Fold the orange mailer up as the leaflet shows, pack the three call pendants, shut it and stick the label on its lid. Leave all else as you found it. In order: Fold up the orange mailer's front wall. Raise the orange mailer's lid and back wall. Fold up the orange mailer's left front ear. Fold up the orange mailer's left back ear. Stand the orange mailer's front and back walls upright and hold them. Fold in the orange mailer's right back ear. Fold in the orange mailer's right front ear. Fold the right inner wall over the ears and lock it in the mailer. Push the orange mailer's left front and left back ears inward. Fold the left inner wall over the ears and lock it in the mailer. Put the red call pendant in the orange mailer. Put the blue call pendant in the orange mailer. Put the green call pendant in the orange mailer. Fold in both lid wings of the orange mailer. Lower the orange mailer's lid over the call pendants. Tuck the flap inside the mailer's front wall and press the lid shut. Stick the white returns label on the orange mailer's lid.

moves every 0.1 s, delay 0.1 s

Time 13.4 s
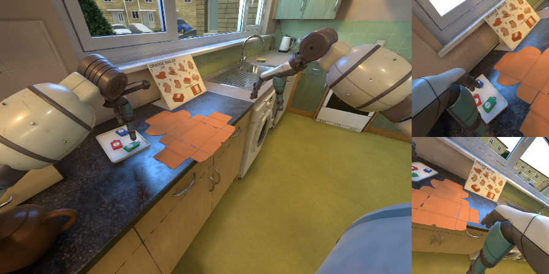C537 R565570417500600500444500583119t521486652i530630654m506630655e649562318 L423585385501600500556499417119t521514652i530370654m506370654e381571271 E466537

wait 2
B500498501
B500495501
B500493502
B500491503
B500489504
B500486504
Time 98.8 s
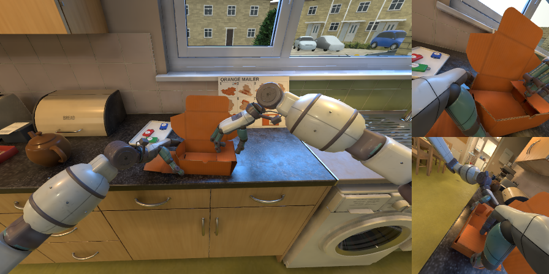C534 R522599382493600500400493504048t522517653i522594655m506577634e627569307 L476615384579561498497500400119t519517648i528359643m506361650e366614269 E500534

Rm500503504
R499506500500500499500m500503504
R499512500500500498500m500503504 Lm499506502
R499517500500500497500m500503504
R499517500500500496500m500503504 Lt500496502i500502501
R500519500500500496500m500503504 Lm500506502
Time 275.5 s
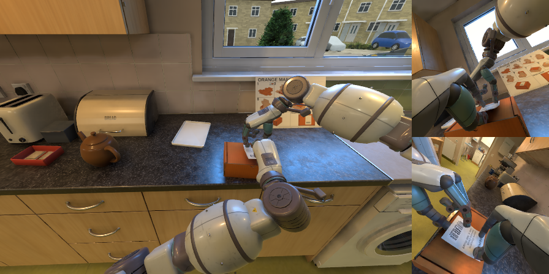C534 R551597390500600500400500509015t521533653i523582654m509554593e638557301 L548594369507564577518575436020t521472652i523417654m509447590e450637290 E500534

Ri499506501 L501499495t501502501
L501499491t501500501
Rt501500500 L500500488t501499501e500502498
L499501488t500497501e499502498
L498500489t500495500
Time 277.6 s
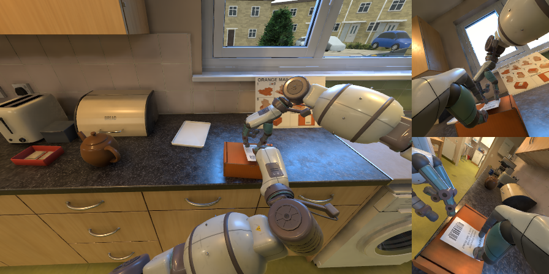C534 R551597391499600501400499509015t521533653i523583655m509554593e638557301 L548593357507564576518575436016t522468653i523417654m509446593e450639287 E500534

L499501502
R500513501 L488496506497501501500
R500509501 L472488511493503503500e482494509
R500505501 L460482515491504504500e475490514
R500502501 L456480516490504505500e473487515
R500498500 L457480515489504505500e475487514
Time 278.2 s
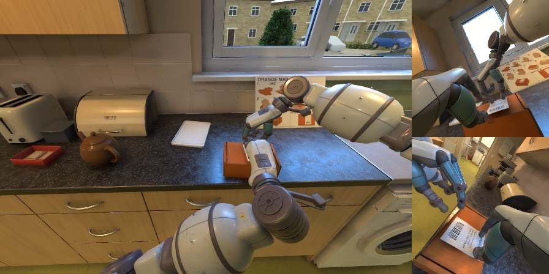C534 R551597390499600500400499509016t523533653i523584655m509554593e638556300 L536587360507571570512569429016t522468653i523417654m509446593e442636291 E500534

R500494500t499500500 L457479514489505505500e476485515
R499495490i500498500 L457480513490505504500e476485515
R498498477i501494499 L457480513490504504500e477483516
R498504476t499501500i501493499 L458479513490504504500e478481516
R500506487 L458479513490504505500e479480516
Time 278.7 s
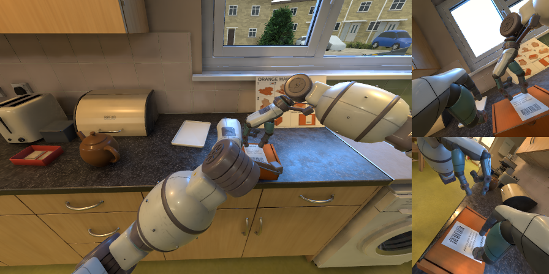C534 R550595384500600500400500509018t522532653i522587655m509554593e641556296 L515578366507583556501556417016t522468653i523417654m509446593e430628298 E500534

R500509498 L458481514490504505500e479480516
R500510502 L457482515490504505500e480479515
R499502501 L469486511492503503500e485484511
R500495500 L485493505
R500493491
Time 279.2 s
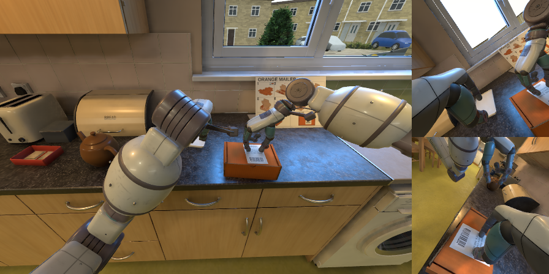C534 R550597383500600500400500509016t522533653i523583655m509554593e642556296 L496569372504591542492542410016t522468653i523417654m509446593e422620304 E500534

R499495478
R499502477e512498486
R499505487
R500508498
R499510501
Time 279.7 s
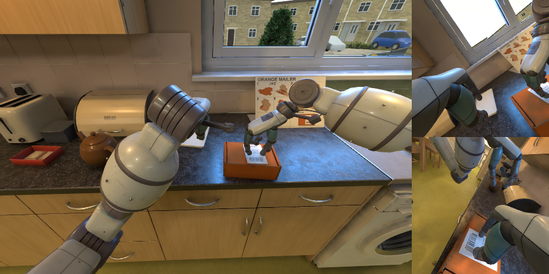C534 R549597376500600500400500509016t521533653i523584655m509554593e645556293 L496569372504591542492542410016t522468653i523417654m509446593e422620305 E500534

R500502501
R501494500
R500492491
R498495477
R498502475
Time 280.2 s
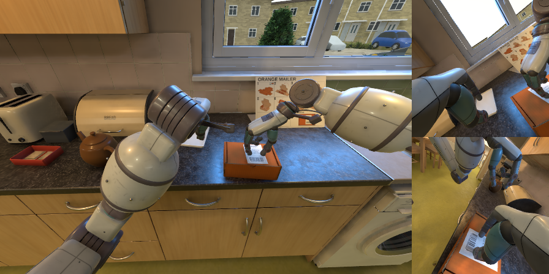C534 R549596374500600500400500509016t521533653i523583655m509554593e647555290 L496570371504591542492542410016t522468653i523417654m509446593e422620304 E500534

R499506486
R500509498
R499510502e500500500
R499507501
hold
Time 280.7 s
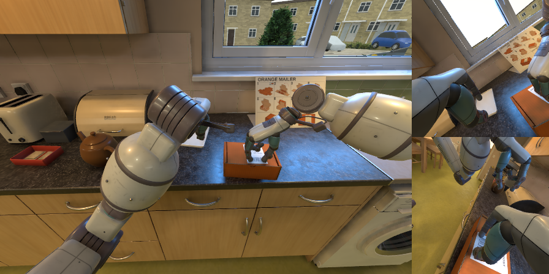C534 R549598369500600500400500509016t522532653i523583655m509554593e648556288 L496570372504591542492542410016t522468653i523417654m509446593e422620304 E500534

hold
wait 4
L500500500
Ri500502500
L500500500
L500500500
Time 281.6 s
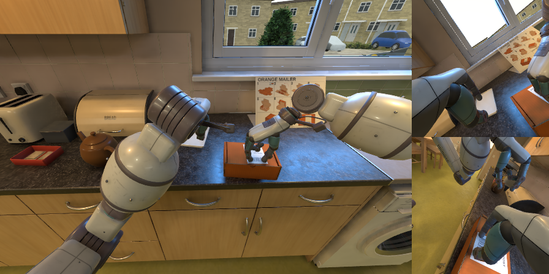C534 R549598369500600500400500509016t522533653i523583654m509554593e648556288 L496569371504591542492542410016t522468653i523417654m509446593e422620304 E500534

Rt499501499
Rt499499499i499503501 Lt499502500i499498500
R500500501t499495500i499507501 Lt500505500i499494500
R500492501t499490500i498512501 Lt500508500i499491500
R500485501t500489500i498517500 Lt500510500i499489500
R501480500t501489500i499511499 Lt500510500i499490500
R512479497503500499500i500504499
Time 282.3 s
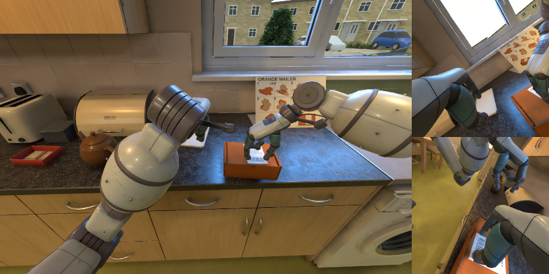C534 R549594369500600500400500509032t520523653i521597655m509554593e648554288 L496569371504591542492542410030t521477653i522406655m509446593e422620304 E500534

R528479495506500499500
R541480492509500499500e523487467
R545481491509500500500
R544480491509500500500
R543481492509500499500
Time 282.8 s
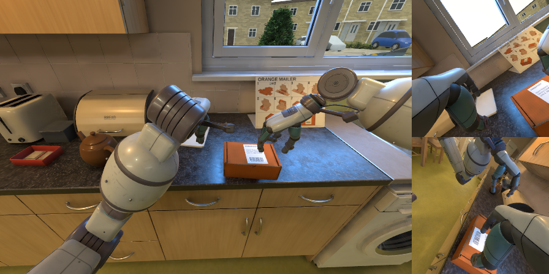C534 R567583366501599514400500509038t521518653i521599654m509554593e658549274 L496569371504591542492542410037t521482653i521402655m509446593e422620304 E500534

R543481493509500499500
R542482492509500499500
R532486494506500499500
hold
hold
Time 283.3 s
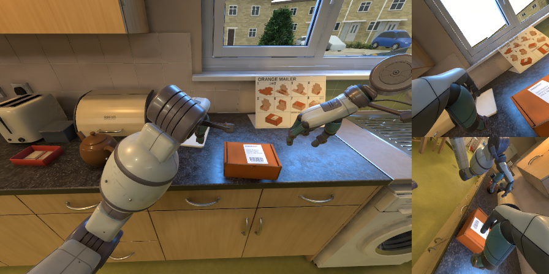C534 R584575363502597526400500509038t521518653i521599654m509554593e665547259 L496569371504591542492542410037t521482653i521402655m509446593e422620304 E500534

hold
R499501501500500500500
hold
R501500499
hold
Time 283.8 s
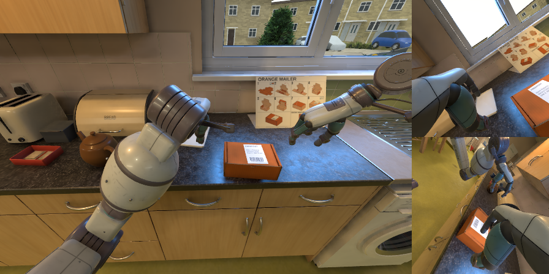C534 R584575363502597526400500509038t521518653i521599654m509554593e665547259 L496569371504591542492542410037t521482653i521402655m509446593e422620304 E500534

hold
R499500500
R498500500
hold
hold
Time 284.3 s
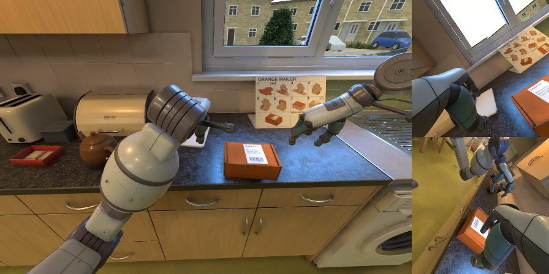C534 R583575363502597526400500509038t521518653i521599654m509554593e665547259 L496569371504591542492542410037t521482653i521402655m509446593e422620304 E500534

hold
hold
hold
hold
hold
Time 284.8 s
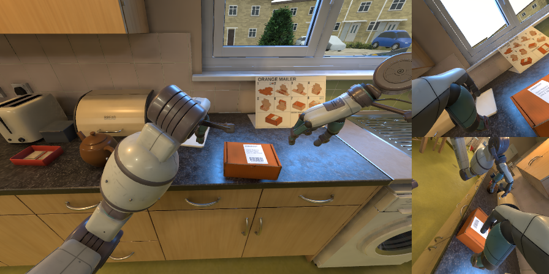C534 R583575363502597526400500509038t521518653i521599654m509554593e665547259 L496569371504591542492542410037t521482653i521402655m509446593e422620304 E500534

hold
hold
hold
hold
hold
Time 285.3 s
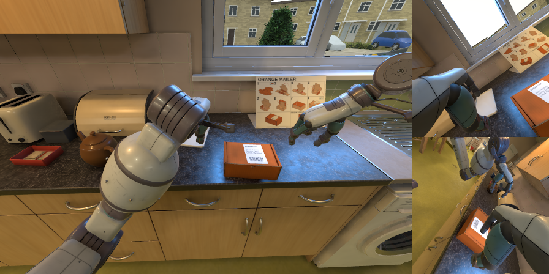C534 R583575363502597526400500509038t521518653i521599654m509554593e665547259 L496569371504591542492542410037t521482653i521402655m509446593e422620304 E500534

done
